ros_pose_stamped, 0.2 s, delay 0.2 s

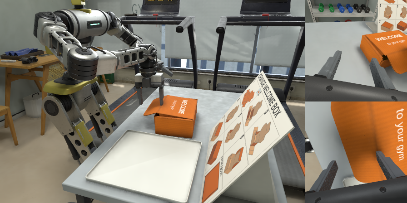R 413 -100 859, 8 0 -100, 100 4 8, 81. L 411 148 906, 86 -34 -37, -40 -91 -9, 60. Base. Camera 706 -935 1219, -30 88 -38, 95 32 -1
right_pose: {position: {x: 0.4134, y: -0.0999, z: 0.8585}, orientation: {x: 0.692, y: 0.721, z: 0.028, w: 0.027}}
right_gripper: {position: 0.0806}
left_pose: {position: {x: 0.4107, y: 0.1477, z: 0.9057}, orientation: {x: 0.805, y: -0.193, z: 0.556, w: 0.078}}
left_gripper: {position: 0.0600}
base: {forward: 0.0000, left: 0.0000, turn_left: 0.000}

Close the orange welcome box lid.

right_pose: {position: {x: 0.3879, y: -0.1442, z: 0.9078}, orientation: {x: 0.694, y: 0.719, z: 0.025, w: 0.025}}
right_gripper: {position: 0.1100}
left_pose: {position: {x: 0.4107, y: 0.1479, z: 0.9059}, orientation: {x: 0.804, y: -0.195, z: 0.557, w: 0.075}}
left_gripper: {position: 0.1100}
base: {forward: 0.0001, left: 0.0000, turn_left: 0.000}
